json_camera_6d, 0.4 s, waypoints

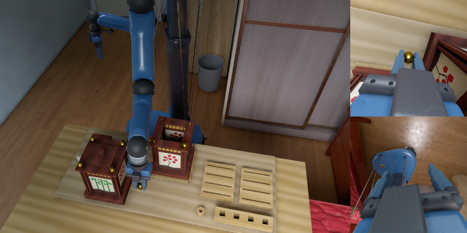R -455 -394 1845, 0 69 72, -22 -71 67, 94. L -140 279 1239, -2 77 64, -98 -14 14, 23. Base. Camera 1940, 0 -69 -72
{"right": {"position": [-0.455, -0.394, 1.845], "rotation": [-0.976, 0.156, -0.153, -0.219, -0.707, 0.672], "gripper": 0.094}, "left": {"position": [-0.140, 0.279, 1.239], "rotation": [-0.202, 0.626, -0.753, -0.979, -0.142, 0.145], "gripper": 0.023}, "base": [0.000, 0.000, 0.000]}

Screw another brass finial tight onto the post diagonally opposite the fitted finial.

{"right": {"position": [-0.455, -0.394, 1.845], "rotation": [-0.976, 0.156, -0.153, -0.219, -0.707, 0.673], "gripper": 0.094}, "left": {"position": [-0.117, 0.143, 1.202], "rotation": [-0.196, 0.410, -0.891, -0.978, -0.143, 0.149], "gripper": 0.000}, "base": [0.000, 0.000, 0.000]}
